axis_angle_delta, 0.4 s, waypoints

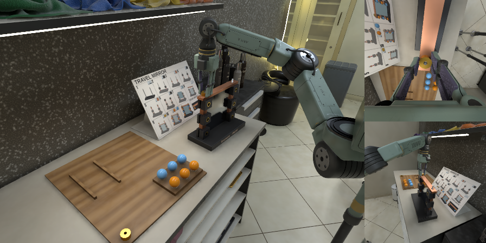R 742 -83 254, -1 -1 -100, -100 -3 1, 27. Base. Camera 295 705 625, 50 -71 -50, -81 -59 1

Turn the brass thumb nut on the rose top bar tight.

position: 0.0 0.2 0.0; rotation: 0.00 0.00 -1.00 0.5; gripper: 4.5
base: 0.0 0.0 0.0
